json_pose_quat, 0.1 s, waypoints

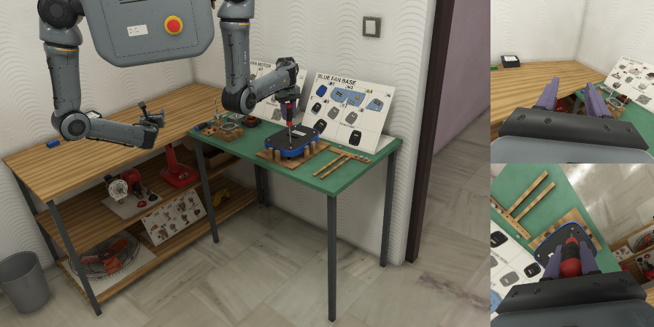R 303 -435 233, 0 0 -100, -17 98 0, 30. L 458 119 272, 99 -8 -6, -8 -100 0, 50. Base. Camera -1214 -107 933, 86 -7 -51, -14 -98 -11
{"right": {"position": [0.303, -0.435, 0.233], "rotation": [0.002, 0.087, -0.996, 0.000], "gripper": 0.030}, "left": {"position": [0.458, 0.119, 0.272], "rotation": [0.028, 0.728, -0.030, 0.685], "gripper": 0.050}, "base": [0.000, 0.000, 0.000]}

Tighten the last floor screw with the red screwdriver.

{"right": {"position": [0.303, -0.436, 0.233], "rotation": [0.001, 0.415, -0.910, 0.002], "gripper": 0.000}, "left": {"rotation": [0.030, 0.727, -0.032, 0.685]}}
